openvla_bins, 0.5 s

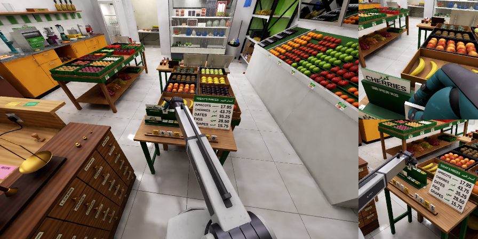R -127 -95 1031, -57 55 61, 12 -68 73, 1, tips 15 39 122, 24 54 121, 6 55 122, -8 29 65, -17 31 57. Base. Camera 838, 0 -73 -68

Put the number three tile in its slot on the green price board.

167 93 165 128 128 128 0 128 128 128 128 128 128 128 128 128 128 128 128 128 128 128 128 128 128
